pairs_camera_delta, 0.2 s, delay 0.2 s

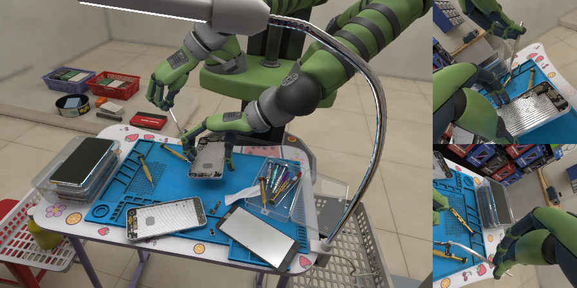R -121 -102 679, -27 49 83, -83 32 -46, 0, tips 15 33 146, 24 47 144, 7 46 144. L -11 36 642, -28 75 61, 95 30 7, 80, tips 14 10 144, 23 -84 144, 6 -86 144. Camera 477, 3 -79 -61

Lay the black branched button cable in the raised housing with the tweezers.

R: position x=+70 y=-2 z=+15 rotation rx=-4.3 ry=+17.1 rz=+11.0 thumb thumb_x=+0 thumb_y=+9 thumb_z=+0 index index_x=-1 index_y=-4 index_z=-2 middle middle_x=+0 middle_y=-4 middle_z=-2 | L: position x=+2 y=-1 z=+3 rotation rx=+1.2 ry=-6.3 rz=+3.7 grip=-15 thumb thumb_x=+0 thumb_y=-4 thumb_z=+1 index index_x=+0 index_y=+3 index_z=+0 middle middle_x=+0 middle_y=+3 middle_z=-1
